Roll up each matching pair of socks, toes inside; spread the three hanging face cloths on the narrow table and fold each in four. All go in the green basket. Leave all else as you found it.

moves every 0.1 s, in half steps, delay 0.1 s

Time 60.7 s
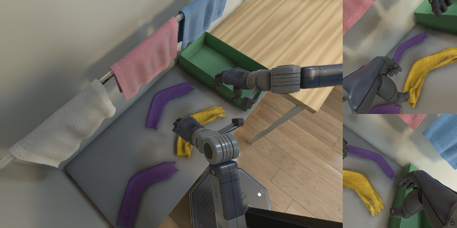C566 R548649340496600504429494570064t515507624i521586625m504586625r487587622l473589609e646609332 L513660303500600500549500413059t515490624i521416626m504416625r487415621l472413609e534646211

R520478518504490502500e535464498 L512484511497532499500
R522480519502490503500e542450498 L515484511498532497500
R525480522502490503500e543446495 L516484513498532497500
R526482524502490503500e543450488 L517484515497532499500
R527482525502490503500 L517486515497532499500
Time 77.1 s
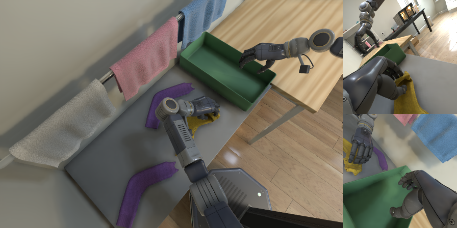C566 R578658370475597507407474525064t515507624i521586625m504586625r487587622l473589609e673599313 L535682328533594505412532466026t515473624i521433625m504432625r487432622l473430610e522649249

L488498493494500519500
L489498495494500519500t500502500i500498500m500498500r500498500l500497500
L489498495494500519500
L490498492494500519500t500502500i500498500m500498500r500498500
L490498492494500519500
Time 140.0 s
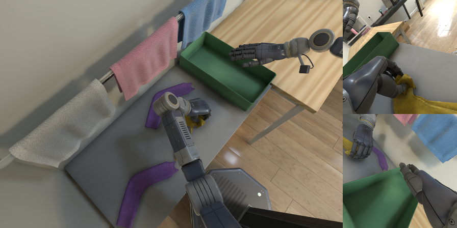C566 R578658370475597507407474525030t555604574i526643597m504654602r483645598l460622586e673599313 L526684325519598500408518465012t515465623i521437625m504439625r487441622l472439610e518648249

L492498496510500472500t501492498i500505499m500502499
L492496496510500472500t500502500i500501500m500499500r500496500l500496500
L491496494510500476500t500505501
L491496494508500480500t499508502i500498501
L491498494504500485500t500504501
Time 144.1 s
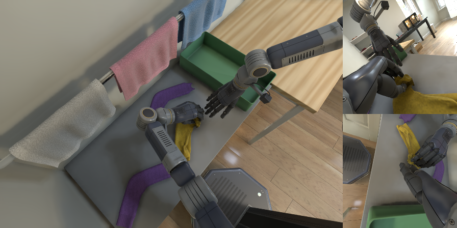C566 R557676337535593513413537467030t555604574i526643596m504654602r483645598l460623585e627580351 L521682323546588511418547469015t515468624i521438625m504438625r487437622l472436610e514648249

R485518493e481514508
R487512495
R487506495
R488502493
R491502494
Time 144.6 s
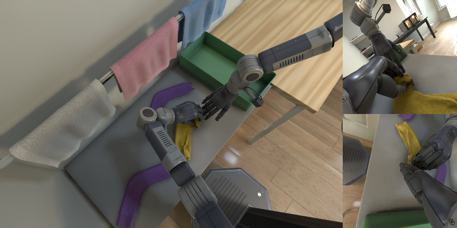C566 R553679336535593513413537467030t555604574i526643597m504654602r483645598l460623585e622583353 L521682323546588511418547469015t515468624i521438625m504438625r487437622l472436610e514648249

R494500495
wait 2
Rm500499500
hold
Rm500501498
Rm501501498
Rm501502498
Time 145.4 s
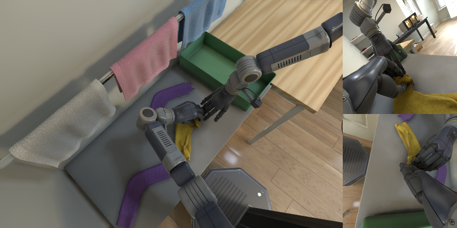C566 R552680335535593513413538467029t555604574i526643596m505652603r483645598l460623585e622583353 L521682323547588511418547469015t515468624i521438625m504439625r487437622l472436610e514648249

R498498497
hold
Lm500499501
Rm500502498
hold
Lt500501500m499498501
R501498497 L501500497498500501500
R502498499 L498500497498500504500t500502500i500498500m499496500r500498499l500498500
R502500499499500503500 L497498495497500507500m500495500
R502500499499500506500 L495496496497500509500t500503500i500496500m500494500r500496500l500496500
L494496495496500512500t500503500m500494500
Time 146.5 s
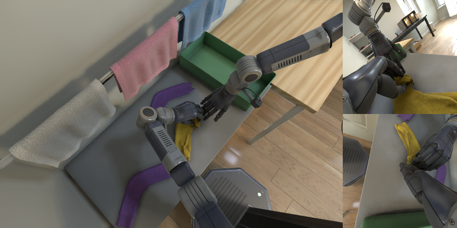C566 R553680336533593513413536467030t555604574i526643597m505654602r483645598l460623585e623584353 L520682323542590509416543468020t515471624i521436625m503434626r487435621l472433610e514648249

R502498496499500503500 L491496494496500512500
R501498497497500507500 L490498492497500509500i500499500m501499500r500499500
R499500498497500509500m500499501 L488496493497500507500t500501500i500499500m501502500r500499500l500499500
R498500497497500509500 L488496493499500506500
R497498495497500509500 L487496492499500506500
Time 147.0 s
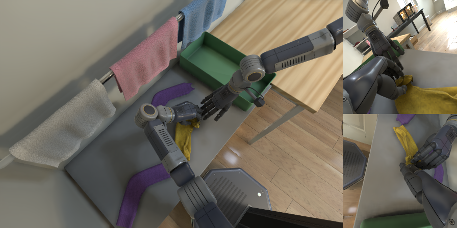C566 R552680335527596511411529466030t555604574i526643597m505653602r483645598l460623585e628586352 L517682322535594506412535466025t515473624i521433625m504432625r487433622l472431610e513648248

R494498495497500509500 L487498492497500507500
R494502495497500509500 L487498492497500509500m500501500
R494504495497500509500 L487496492495500513500
R492506496497500509500 L488498493492500517500t500498500i500501500r500503500l501503500
R491508494497500509500 L489498495494500519500t500499500r500501500l501501500
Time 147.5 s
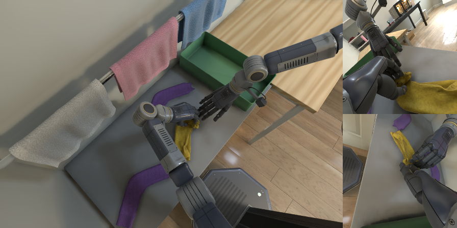C566 R550681334518598507408519465030t555604574i526643596m505653602r483645598l460623585e632591351 L513682320524597502409523465025t515473624i521433625m504433625r487433622l472431610e512648248

R491510494498500511500 L491498494495500521500
R494510495497500509500 L494498495493500522500
R497508495497500507500 L494498495491500523500t500501500l500499500
R495506496e500510500 L495500496491500526500
R496504498499500503500e498502501 L496502498491500526500
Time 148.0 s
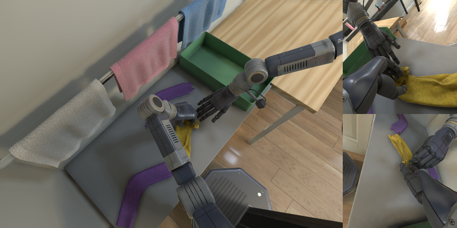C566 R548684334511599505407512465030t555604574i526643597m505653602r483645598l460623585e635596350 L510682319502600494407500464024t515473624i521434625m504433625r487434622l473432610e512648249

R498504497498500504500 L498502497491500523500
R499502496498500504500 L499500496494500519500
R501502497499500503500 L501500497495500513500
R499500498 L499502498497500509500
hold
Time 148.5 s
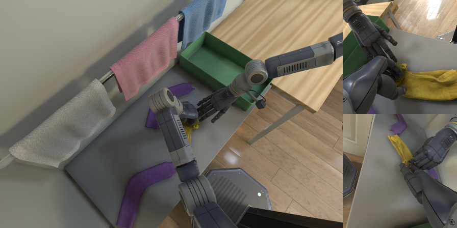C566 R548685333508600503407509464030t555604574i526643597m505653602r483645598l460623585e636597349 L509682319486598487408483465024t515473624i521434625m504433625r487434622l473431610e513646250

hold
hold
R503494498
R509490499
R514488503
R517488503 L501498497
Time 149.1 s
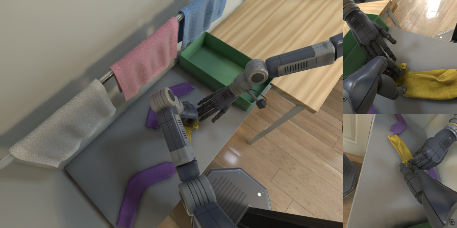C566 R549683334508600503407509464030t555604574i526643596m505653602r483645598l460623585e638596348 L509683319486598487408483465024t515473624i521434625m504433625r487434622l473431610e513647250

R519492504
R522500504
R523512506
R523520506 Lt500501500i500498500m500499500r500498500l500498500
R515518504
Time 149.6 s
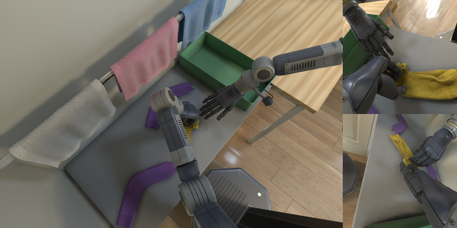C566 R554684336508600503407509464030t555604574i526643597m505653602r483645598l460623585e644598345 L509682319486598487408483465024t515473624i521434625m504433625r487433622l473431610e513647250

R508516502 L498498497t500504500i500496500m500496500r500496500l500496500
R502514499 L494494495
R499512498e495504503 L490492492502500499500t501503500i500497500m500497500r500497500l500497500
R499510496e495502503 L484492491501500497500t501503500i500497500m500497500r500496500l500497500
R501508497 L483492490t500503500i500497500m500497500l500497500
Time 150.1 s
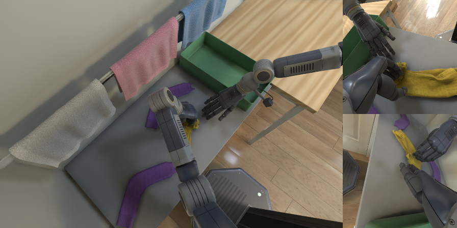C566 R556689337508600503407509464030t555604574i526643596m505653602r483645598l460623585e643600345 L507681318487598488408483464033t515477624i521429625m504429625r487428622l473426610e512646249

R499504498 L484492491502500499500t500505500i500496500m500495500r500496500l500495500
L485496493502500499500m500497500l500497500
R498500497 L485498493501500497500t500505500i500495500m500495500r500495500l500495500
L485498493502500496500t500503500i500497500m500497500r500497500l500497500
L486498490502500496500t500505500i500495500m500495500r500495500l500495500
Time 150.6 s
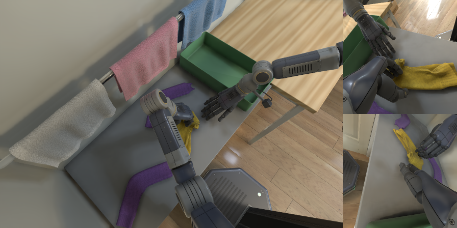C566 R556690337508600503407509464030t555604574i526643597m505653602r483645598l460623585e643601345 L503680316489599488408485464045t515483624i521423625m504423626r487423622l473421610e510646249

R498498497 L486500490501500497500t500503500i500497500m500497500l500497499
L484500491501500497500t500506500i500494500m500495500r500495500l500495499
R498498497 L484498491501500497500t500503500i500497500m500497500r500497500l500497500
R497500495 L485498493501500497500t500506500i500495500m500495500r500495500l500495500
R497500495 L485498493501500497500t500503500m500497500
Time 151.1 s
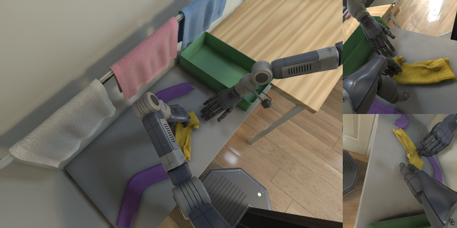C566 R555690336508600503407509464030t555604574i526643596m505653602r483645598l460623585e642601345 L499680315492599489407489464058t515489624i521417625m504417626r487416622l472413609e508646248

R498498497 L485498493502500496500t500506500i500494500m500495500r500494500l501498500
R496498498 L487500492t500503500i500497500r500497500l500497500
R495498496 L488502493502500499500t500506500i500495500m500494500r500495500l500495499
L488506493501500497500m500496500
R498498497 L491508494t500505500i500495500m500495500r500495500l500496498
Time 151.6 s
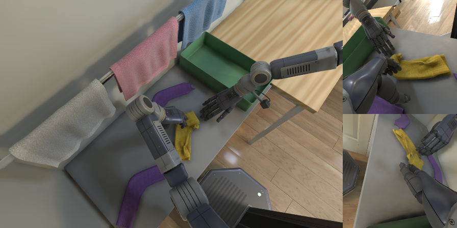C566 R554690336508600503407509464030t555604574i526643596m505653602r483645598l460623585e641601346 L496681313495599490407491464070t515496625i521411626m504410626r487410622l472408608e507645247

R495500496 L492512496502500499500t500504500i500496500m500496500r500496500l500497499
L494512495
L497506495
R501498497
L501500497
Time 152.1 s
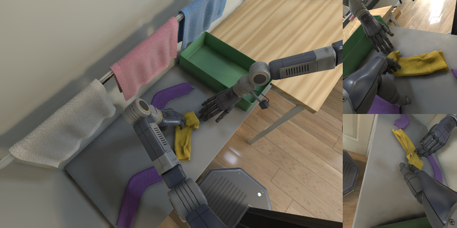C566 R553690336508600503407509464030t555604574i526643596m505653602r483645598l460623585e641601346 L494684313496599491407493464080t515501625i521406626m504406626r487405622l472405607e506646247

hold
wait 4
R497498499 L503498498500498500500
R494498502500498500500 L505498497500496500500
R489498502 L508498497502492499500
R488500503501496502500 L511498498502490499500
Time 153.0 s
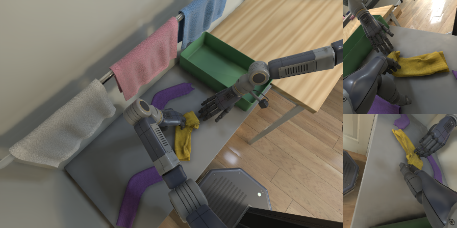C566 R552690336508600503407509464030t555604574i526643597m505653602r483645598l460623585e640602347 L495684313496600491408493461080t515501625i521406626m504406626r487405622l472405607e507647246

R485500503 L512498497500488500500
R484498501500496500500 L511498495500484500500
R483498500500494500500 L511500495500482500500
R480498499500494500500 L513500494500484500500
R480498499500494500500 L511502495500486500500
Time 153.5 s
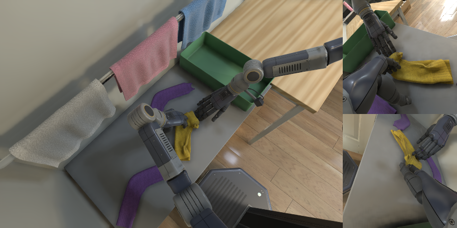C566 R547690338508600504409509459030t555604574i526643597m505653602r483645598l460623585e636604348 L498684312497600490415493448080t515501625i521406626m504406626r487405622l472405607e511651243

R481496496500492500500e478500510 L505502497500490500500
R483494497500494500500 L502502496500494500500
R484490499502494499500 L501500497500496500500
R488488496500494500500
R491488497500496500500
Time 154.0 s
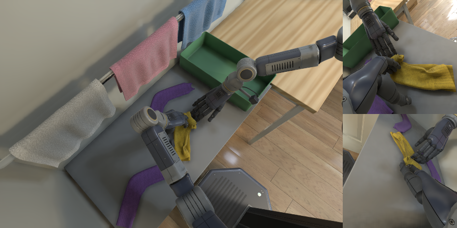C566 R543688337508600504412509453030t555604574i526643596m505653602r483645598l460623585e631603350 L499684312498599490418493443080t515501625i521406626m504406626r487405622l472405607e512652241

R494490499
R496490498500498500500
hold
hold
hold
R499498498501498502500 L499498496500498500500
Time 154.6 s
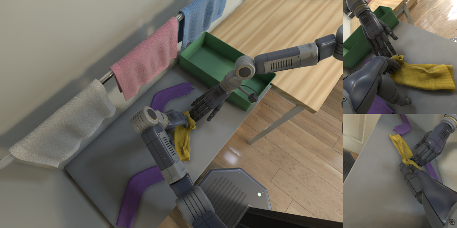C566 R542687337508600504413509452030t555604574i526643597m505653602r483645598l460623585e630603350 L499684312498599490418493443080t515501625i521406626m504406626r487405622l472405607e512652241

R497496499 L501498494
R493494500499496503500 L501498494500496500500
R490492500498494504500 L501498494502494499500
R487492499498492504500 L498498494502492499500
R484492499498492504500 L497496492500490500500
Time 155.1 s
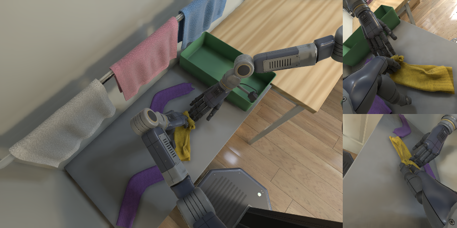C566 R539685338505600503415506448030t555604574i526643597m505653602r483645598l460623585e630605350 L499684311499600490421493439080t515501625i521406626m504406626r487405622l472405607e513653240

R484492499498492504500 L496496491500490500500
R483492497498492504500 L497498488500490500500
R483494497498492504500 L495498489501488502500
R483496497499490503500 L495498489500488500500
R483496497498490501500 L497498488500490500500
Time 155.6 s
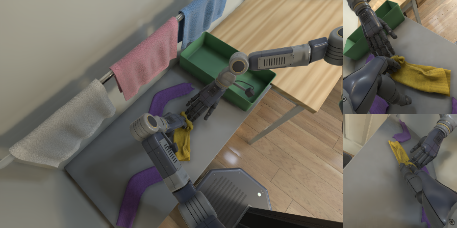C566 R535684338501600501420502441030t555604574i526643596m505653602r483645598l460623585e626608351 L498684309500600490428493431080t515501625i521406626m504406626r487405622l472405607e514655237

R483496497498492501500 L498498489500490500500
R485496496499492503500 L496500491500490500500
R488498496499492503500m500501499 L496500491500492500500
R491498497500496500500e483498504 L497498492500494500500
R492498496500498500500e486494505 L498498494500496500500
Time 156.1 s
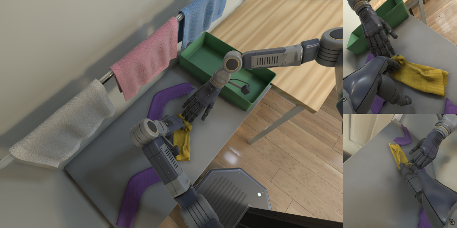C566 R531684337500600500424500435029t555604574i526643596m504653603r483645598l460623585e622609351 L497683307501600490434493425080t515501625i521406626m504406626r487405622l472405607e515657235

R495498496500498500500
Rm500502498 Lm500499499
R501498497
Rm500502497
Lm500498500
L499494496500498500500m500497500
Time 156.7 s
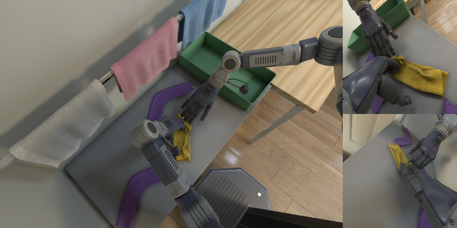C566 R530684337500600500424500435029t555604574i526643596m504653603r483645598l460623585e621609352 L497683306501600490434493425079t515501625i521406626m504407625r487405622l472405607e515657234

R499498498500498500500m500503497 L499490491500494500500
L497484488500488500500
R498500501502496499500m500501499 L498478487500486500500
R497500502502494499500 L503474486500484500500
R497498502500494500500m500499502 L507472488500482500500m500501500
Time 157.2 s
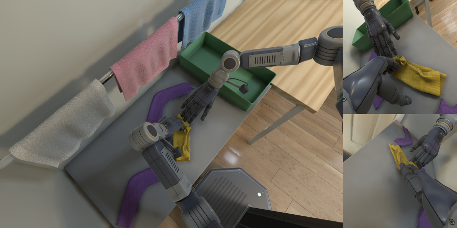C566 R530684338500600500426500433031t555604574i526643597m504655600r483645598l460623585e620609352 L496679304502600490442493419080t515501625i521406626m504404625r487405622l472405607e517658233

R498498501500494500500 L513470491500482500500
R498498504500494500500m500498502 L519472492500482500500
R496498505500494500500m500499500 L524478496500482500500
R496498505500492500500m500499500 L526486499500482500500
R495498506501492502500 L530498501500484500500
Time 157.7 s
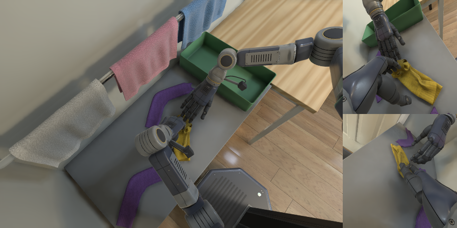C566 R529684339500600500430500428030t555604574i526643597m504653602r483645598l460623585e617610352 L501673303503600491457493410080t515501625i521406626m504405625r487405622l472405607e520660230

R495498506500492500500 L529506504500484500500
R500492507502494499500 L523516501500486500500
R507484507503498498500 L514522500500490500500
R515482511505500497500 L508516497
R520486515505500497500
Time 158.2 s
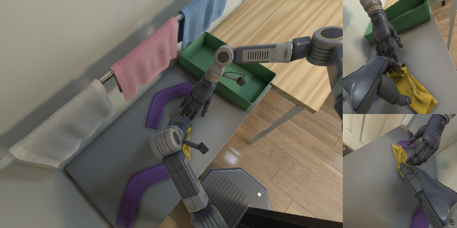C566 R529681342501600501434502425029t555604574i526643596m504653602r483645598l460623585e617609352 L507676304504599491468493405080t515501625i521406626m504405625r487405622l472405607e524662226

R524492517505500497500e511484502 L499500498
R524498517504500495500e508486502
R520508515502500496500e504498499
R518520512503500498500e503506498
R513528508503500498500
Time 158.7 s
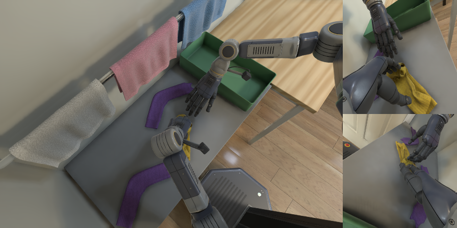C566 R535682347504600505434506425029t555604574i526643597m504653602r483645598l460623585e620607352 L507676304504599491468493405080t515501625i521406626m504405625r487405622l472405607e524662226

R505528504503500498500
R497526499
R492522496
R491516494
R492508496
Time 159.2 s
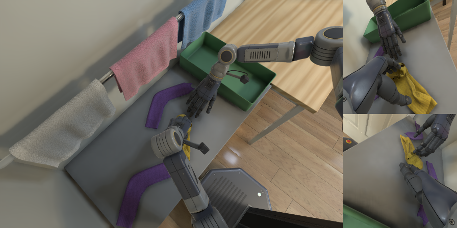C566 R535689348505600506434508425029t555604574i526643597m504653602r483645598l460623585e618611352 L507677304504599491468493405080t515501625i521406626m504405625r487405622l472405607e524662226

R495504496
hold
hold
hold
R506496501 L500494500498502501500t501497500i500501500m500501500r500506500l500504502
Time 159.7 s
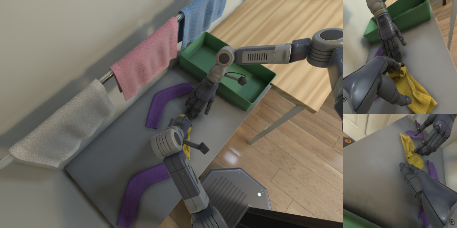C566 R534690348505600506434508425029t555604574i526643596m504653602r483645598l460623585e617611352 L507676304504599491468493405080t515501625i521406626m504405625r487405622l472405607e524662226

R512496507500502500500 L499490506495506503500t501493500i499503500m500503500
R520494511500504500500 L498486511492510503500t500499500i500501500m500501500
R523494513500504500500e519490499 L497484517489514505500t500495500i500504500m500503500r500503500l500503501
R525494515500504500500 L499488520487518506500t500501500i500501500r500497500l500498499e486476551
R525496515500504500500 L501494523486520507500t500499500i500502500m500503500r500498500l500499500
